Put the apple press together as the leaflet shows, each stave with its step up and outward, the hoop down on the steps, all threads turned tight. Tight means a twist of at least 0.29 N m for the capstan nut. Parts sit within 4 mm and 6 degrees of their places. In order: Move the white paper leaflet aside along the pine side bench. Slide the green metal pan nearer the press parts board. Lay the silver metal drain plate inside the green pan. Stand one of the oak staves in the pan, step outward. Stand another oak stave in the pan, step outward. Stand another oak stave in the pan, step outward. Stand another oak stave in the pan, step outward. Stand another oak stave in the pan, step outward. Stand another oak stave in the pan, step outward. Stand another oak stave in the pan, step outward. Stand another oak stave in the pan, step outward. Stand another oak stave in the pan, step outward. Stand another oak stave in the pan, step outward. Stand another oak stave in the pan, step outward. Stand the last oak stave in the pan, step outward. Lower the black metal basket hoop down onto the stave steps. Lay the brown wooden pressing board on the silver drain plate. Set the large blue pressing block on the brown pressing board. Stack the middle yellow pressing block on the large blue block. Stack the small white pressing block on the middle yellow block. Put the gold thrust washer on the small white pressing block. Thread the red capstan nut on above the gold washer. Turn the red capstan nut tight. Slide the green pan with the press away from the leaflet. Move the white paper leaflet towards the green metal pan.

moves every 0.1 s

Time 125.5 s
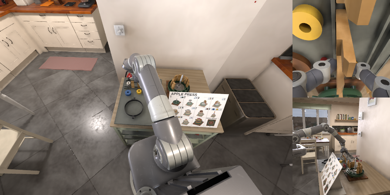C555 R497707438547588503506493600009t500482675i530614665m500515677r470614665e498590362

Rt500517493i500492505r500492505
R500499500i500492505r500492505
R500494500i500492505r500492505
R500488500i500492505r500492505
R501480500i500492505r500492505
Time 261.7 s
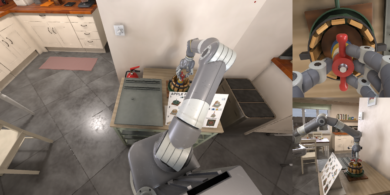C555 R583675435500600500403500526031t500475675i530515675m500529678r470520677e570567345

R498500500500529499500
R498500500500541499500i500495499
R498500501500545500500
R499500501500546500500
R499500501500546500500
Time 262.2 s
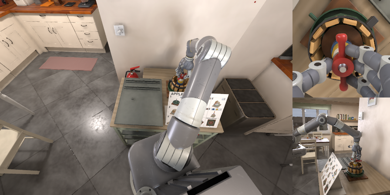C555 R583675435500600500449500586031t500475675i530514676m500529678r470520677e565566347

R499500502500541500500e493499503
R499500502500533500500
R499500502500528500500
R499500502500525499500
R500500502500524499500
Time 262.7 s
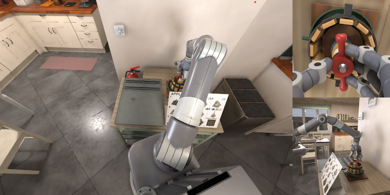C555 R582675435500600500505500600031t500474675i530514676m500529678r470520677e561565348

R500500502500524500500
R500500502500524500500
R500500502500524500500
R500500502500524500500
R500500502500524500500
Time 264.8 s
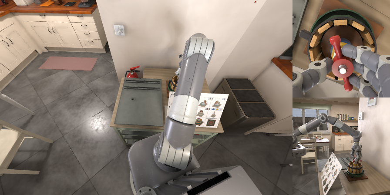C555 R581675435501600500594499535030t500475675i530509674m500529679r470526678e552564351

Rt500523491m500483495r500482494
Rt500511497m500492498r500491498
Rt500499500m500500501r500500501
Rt500498500i500502500m500502500r500502500
Rt500498500i500503501m500503500r500503500
Rt500497499i500505500m500504499r500504499
Rt500492499i500517502m500508499r500508499
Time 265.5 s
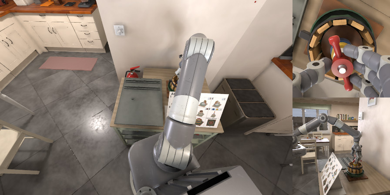C555 R582675435500600500594500533038t500471675i530513674m500532679r470530678e552564351

Rt500486500i500522503m500508500r500510500
Rt500490500i500520503m500504499r500507500
Ri500513502
Ri500507501
R500495500i500504501
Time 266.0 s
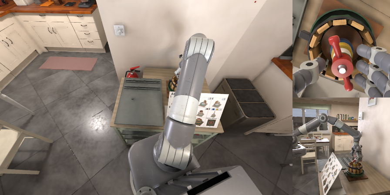C555 R582675435500600500594500533054t500460675i530536677m500537678r470538678e552564351

R500487500i500501501r500499500
R498477496500498499500t500503500i500499500m500499500
R494469490501495499500t500511498i500494499m500495499r500494499
R489475485501492498500t500504501i500495500m500496501r500495500
R487488481501489498500t500504500i500496500m500495500r500495500
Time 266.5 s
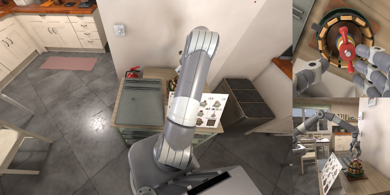C555 R579663431503600502591497541045t500466675i530532678m500534678r470533678e549555345

R486500479500488498500t500503501i500496501m500497501r500496501
R487504478501488497500t500505500i500496500m500495500r500496500
R486506478502488497500i500495500r500495500
R486509478501488497500t500505500i500494500m500495500r500494500
R487513479501488498500t500509500m500490500r500494500
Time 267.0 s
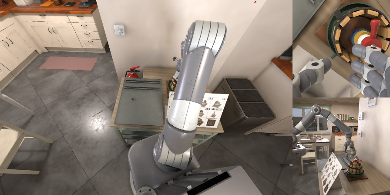C555 R571667419507600506578491561033t500471675i530526678m500528678r470527678e545545336

R487518479502488498500t500505500i500495500m500495500r500495500
R487522478502488498500t500510500i500495500m500489500r500494500
R486525478502488498500t500504500i500495500m500495500r500495500
R487533479502489498500t500504500i500495500m500495500r500495500
R488541480502490498500t500504500i500495500m500495500r500495500
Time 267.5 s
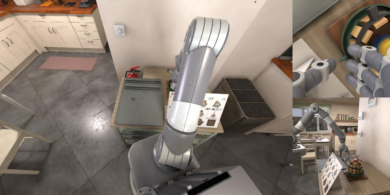C555 R564682407509599512562485577015t500479675i530519678m500518678r470519678e543541332

R490548483502491499500i500495500m500495500r500495500
R493552488501493499500t500504501i500495500m500495500r500495500
R496553493501496499500t500504501i500495500m500495500r500495500
R498551498t500504500i500495500m500495500r500495500
R499542499t500505500i500495500m500495500r500495500
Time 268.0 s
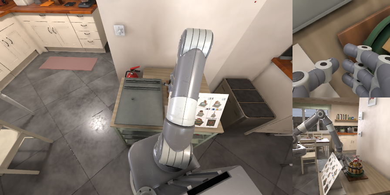C555 R561710403509599514555483582002t500485676i530512678m500511678r470512678e543554345

R501528500t500506500i500495500m500495500r500495500
R501515500i500495500r500495500
Rt500502499i500498499m500498499r500498499
Rt500504498i500498499m500496499r500498499
Rt500504498i500498499r500498499
hold
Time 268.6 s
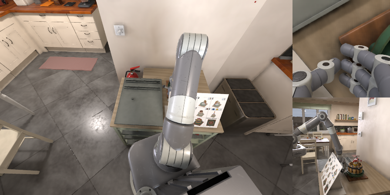C555 R561716403510598515555483582000t500488676i530507677m500508679r470507677e544559349

R500500501i500499500r500499500
R502500503
R503500506500499500500
R504500507
R505499508500499500500
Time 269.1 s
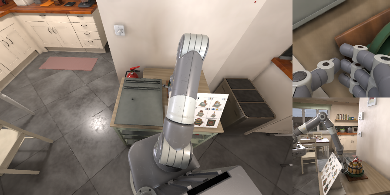C555 R563716405509599514554483582000t500488676i530506677m500506679r470506677e545560350

R506499510501499499500m500499499
R508500513502499499500t500504498
R510500517502500499500t500505498m500503499
R513500521502500499500t500505497
R515500525503499499500t500506497m500506500
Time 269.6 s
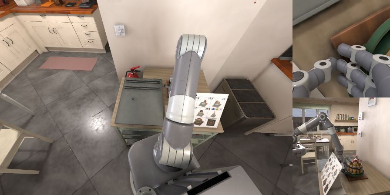C555 R565715408512598518553479582000t500481677i530502676m500499677r470501676e544561352

R516500527503499499500t500507497m500509500
R518500528501500499500t500508497m500511501
R517500527500500500500t500508497
Rt500508497m500514502
R515499523t500508497
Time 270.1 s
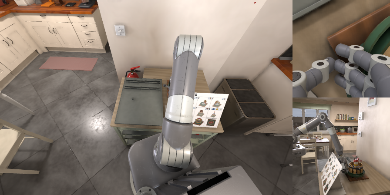C555 R566716410514597522553474581000t500478677i530499675m500496675r470499675e542562353

Rm500515503
Rt500507498m500516503
R512499520
Rt500506498m500517503
hold
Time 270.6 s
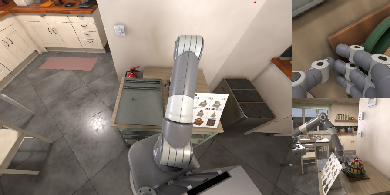C555 R567716411514597521553475581000t500478676i530500675m500496674r470500675e542562353

hold
Rt500506498
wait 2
R511499517
R513498521
R516497525
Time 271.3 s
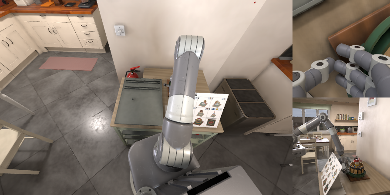C555 R567716412514597521553475581000t500478676i530500675m500496674r470500675e543562353

R519497531
R522497536e524512503
R525498540
R526498541
R527498541
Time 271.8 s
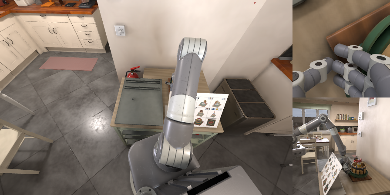C555 R571716419514597521553475581000t500476677i530497674m500493672r470496674e548565355

R527498541
R527498541
R502503503499500500500
R499504499t500509498i500513505m500524506r500513505
R500505501497500502500t500503499i500510503m500521505r500510503
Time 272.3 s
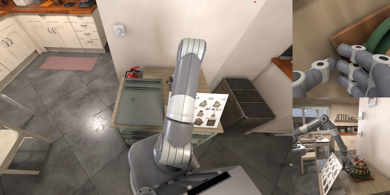C555 R572716420515596522553473581000t500480676i530504677m500500674r470504677e546566354

R503501504t500497500i500508501m500520504r500508501
R503501506i500506501m500519505r500506501
Rt500499500i500505501m500519506r500505501
Rt500502500i500505501m500519507r500505501
Rt500503500m500519507r500505501
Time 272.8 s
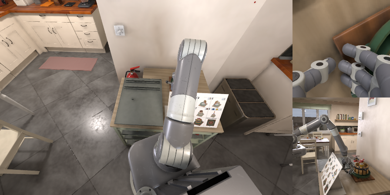C555 R572716421514597522553474581003t500478676i530511678m500505675r470511678e548567354

R504500506t500503500i500504501m500519507r500505501
Rt500503500
Rm500518506
Rt500501500i500504500m500518504r500504500
R506500506501500499500r500505500
R507500506503500498500t500501500m500519504
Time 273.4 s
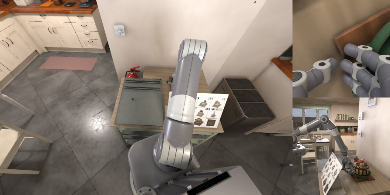C555 R572717420514596522553474581003t500482676i530514678m500509677r470513677e547567354

R509499508504500497500m500519505r500505501
R510499510505500497500m500520505
R512498513505500497500m500521505r500505502
R513498516504500498500t500501500
R514497519503500498500i500505502m500523505
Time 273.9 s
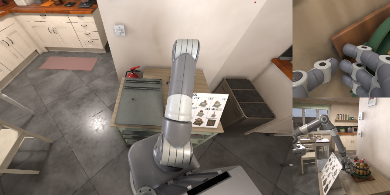C555 R574717422519593530551465579001t500483675i530511677m500507676r470512677e542567356

R515497521503500498500i500507503m500526507r500507503
R516497523i500509503m500529507r500509503
R517497525501500500500i500511504m500531508r500511504
R519497527i500513504m500534508r500513504
R520497529i500515504m500537508r500515504
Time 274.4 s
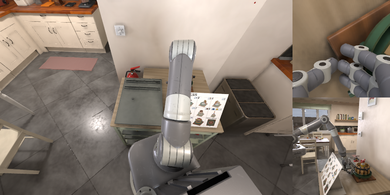C555 R577717426522592533549460577000t500483676i530508676m500503675r470508677e540569358

R521497531t500501500i500516504m500539508r500516504
R517496525500500501500i500514503m500539507r500514503
R515496521i500512503m500537506r500511503
R514496522m500536506
R515496524m500537506
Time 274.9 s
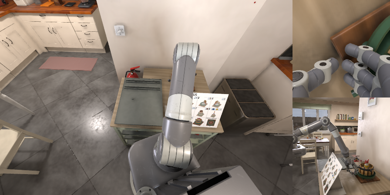C555 R581717432522592533550460577004t500484676i530515678m500511677r470516679e545572359

R515495525r500507502
R515495524i500509502m500537506r500506501
R515495524i500508502m500537506
R515495524r500505501
R516495523i500507502m500538506r500505501
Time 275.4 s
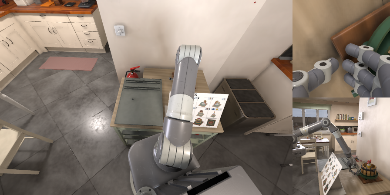C555 R585717438522592533550460577005t500483676i530516679m500512678r470517679e548576359

R516495523501500500500r500504501
R516495523i500506501r500503500
R516495524m500539505
R516495524i500505501r500503500
R516495523r500503500
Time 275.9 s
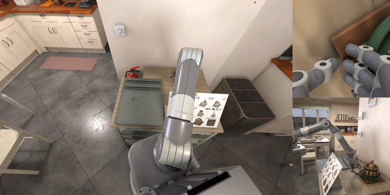C555 R588717444522592534550460577005t500484676i530516679m500512678r470516678e551579360

R516495522m500540506r500502501
R514495520i500505501r500502501
R513495518i500504501
R511495515501500499500m500541505r500501500
hold
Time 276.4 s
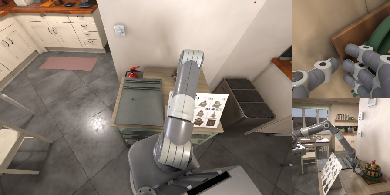C555 R591717447522591534550459577006t500484676i530516679m500513678r470516679e553582361

R509495512500500500500r500500501
Ri500503501r500499500
Rr500498500
Ri500501500r500498499
Rr500498499
hold
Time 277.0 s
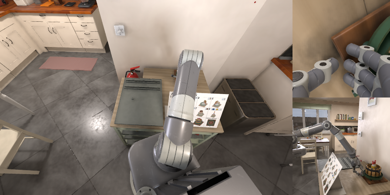C555 R591717447522591534550459577008t500483676i530517679m500515679r470515678e553582361

R505494507i500498500
R501493500i500497499
R496490494m500534503
R492487488m500527502
R489482485499499501500t500498500i500502500m500519500r500502500
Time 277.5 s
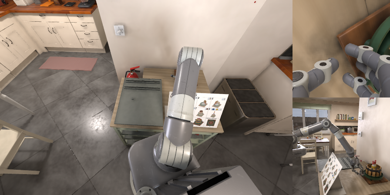C555 R588714444523591535549458576036t500484676i530515678m500543683r470514678e550577359

R489472485496497503500m500500499
R491457485494495504500t500494500i500506500m500479497r500506500
R492445484493494504500m500474496
R494440482491493504500t500492500i500507500m500481496r500508500
R498441477490492505500
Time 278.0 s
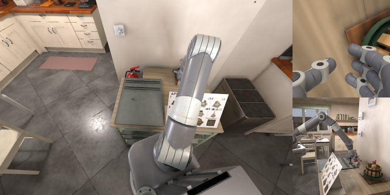C555 R583691435515595527544469584025t500478676i530521678m500526679r470520678e555558345

R504445470489491506500t500493500i500506500m500500499r500507500e519471465
R511449464488491505500r500504500e518475466
R515453460488491505500t500494500i500506500m500505500r500505500e513478469
R517456457488491505500r500504500e508481472
R518457456487491504500t500494500i500506500m500506500r500506500e505484475
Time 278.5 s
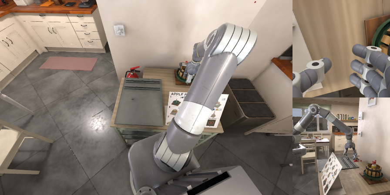C555 R589664414503600509530490595035t500470676i530528678m500528678r470528678e561544327

R518457456487490504500
R516461456487490504500t500494500i500505500m500506500r500506500
R515469455487491503500t500496500i500504500m500504500r500504500
R511482455488492502500t500495500i500505500m500505500r500505500
R505499457489493501500r500503500
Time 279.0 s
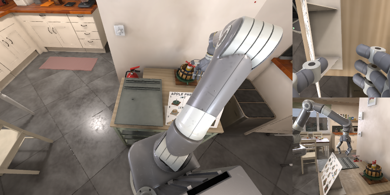C555 R597646390498599488513512598048t500463676i530535678m500535678r470535678e561537316

R500509463491494501500t500497500i500503500m500503500r500503500
R499511473493495501500t500498500
R499508484
R500504493498499500500
hold
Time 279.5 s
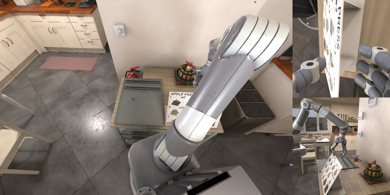C555 R597650377498598478506522597054t500460676i530538678m500538678r470538678e560535314

hold
R499504498t500501500i500499500m500499500
R498510495t500504500i500495500m500495500r500496500
R497518491t500503500i500498500m500498500r500499500
R496523489501501499500t500507498i500496499m500496499r500496499
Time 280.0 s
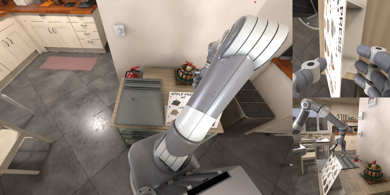C555 R596654375498598478506522597049t500462676i530535678m500535678r470536678e561535314

R497522491t500505500i500495500m500494500r500495500
R498519493t500505500i500495500
R500516495t500504500i500496500r500496500
R500512496t500504500i500496500m500497500r500495500
Ri500498500r500498500
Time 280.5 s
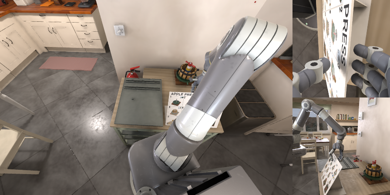C555 R595664371499598479507521597037t500469676i530530678m500529678r470531678e562537315

Rt500507498i500496499m500496499r500496499
R500500500t500501500i500499500m500498500r500499500
Rt500505499i500497499m500497499r500497499
Rt500502501i500496500m500496500r500496500
Rt500503501m500496500
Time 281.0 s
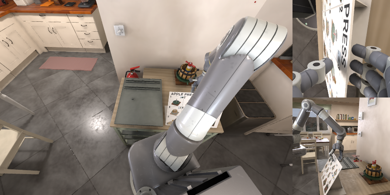C555 R595665371499598479507521598028t500474675i530526677m500525678r470527677e562537315

Rt500503501i500497501m500496501r500497501
Rt500504501i500496501m500496501r500497501
Rt500504500i500496500m500495500r500496500
Rt500505500i500495500m500494500r500495500
Rt500505500i500494500m500494500r500495500
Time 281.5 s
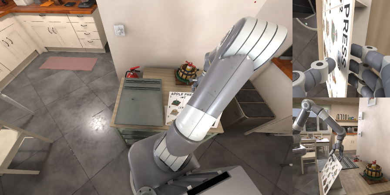C555 R595665371499598479507521598017t500478676i530520678m500519678r470521678e562537315

Rt500505500m500494500r500495500
Rt500505500i500495500m500494500r500495500
Rt500505500i500494500m500494500r500495500
Rt500505500i500494500m500494500r500495500
Rt500505500i500494500m500494500r500495500
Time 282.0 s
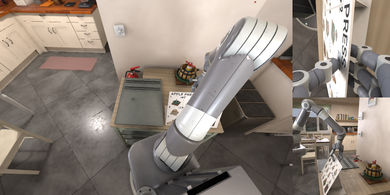C555 R595665371499598479507521598002t500485676i530512678m500511679r470514678e562537315

Rt500501500i500494500r500495500
Rm500499499r500495500
Rt500502500i500498500m500497499r500498500
Rt500508497i500497498m500494498r500498499
Rt500513495i500494497m500492497r500496498
Rt500516493i500492496m500490496r500494497
hold
Ri500491496m500489496r500493497
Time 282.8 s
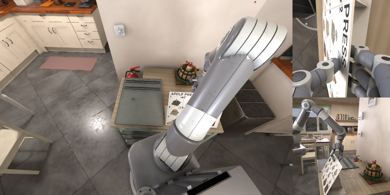C555 R595665371499598479507521597000t500487676i530508678m500508679r470510678e562537315

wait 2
R500497497
R499494495
R499488493
R499483494
R501479505
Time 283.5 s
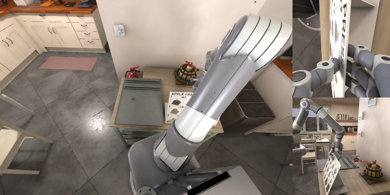C555 R595660369499598479507521598000t500487676i530508678m500508679r470509678e560534312

R501478517
R502482529
R502488535e510513518
R502494539t500515493i500493498
R503498541
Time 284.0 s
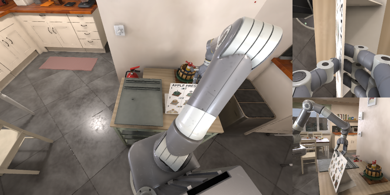C555 R596652384499598479507521597000t500487676i530507678m500508679r470509678e562538318

R502501540
R502503537
R502504532
R502504526
R501502517
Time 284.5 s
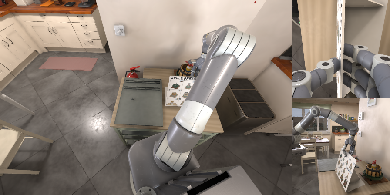C555 R597654403499598478507522597000t500487676i530507679m500508679r470509678e565550332

R500500510
R499499504
hold
R500499500
hold
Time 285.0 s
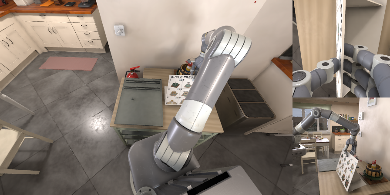C555 R597654406499598479507521598000t500487676i530507679m500508679r470509678e566552334

R500500500
R500503500
R500506501
R500508503
R500509506
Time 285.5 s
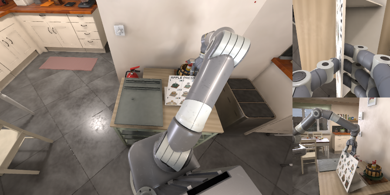C555 R597657407499598479507521597000t500487676i530507679m500508679r470509678e566553335

R500508511
R501506515
R501506517i500493497r500495498
R501507517
R501507514
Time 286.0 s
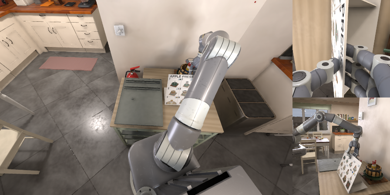C555 R598661415499598479507521597000t500487676i530507679m500508679r470509678e567561342

R501506511
R501506510
R501505509
R500505508
R500504506
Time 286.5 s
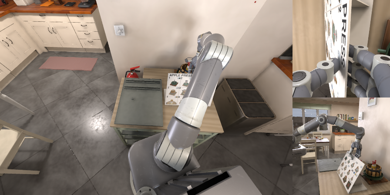C555 R598664420499598479507521597000t500487676i530508679m500508679r470510678e567567346

R500502503
hold
hold
R500501499t500511495i500494497m500492496r500495498
Rt500504498i500498499m500497499r500498499
R500500500t500499500i500501500m500501500r500501500
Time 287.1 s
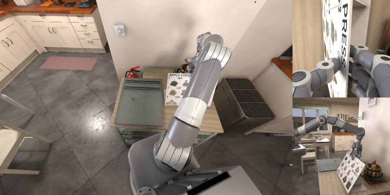C555 R598665421499598479507521597000t500487676i530508679m500509679r470510678e567568347

Rt500498500i500502500m500502500r500502500
Rt500497500i500503500m500503500r500503500
Rt500496500i500504500m500504500r500504500
Rt500487500i500513500m500514499r500512500
Rt500490500i500512499m500512499r500509500
Rt500493500m500509499
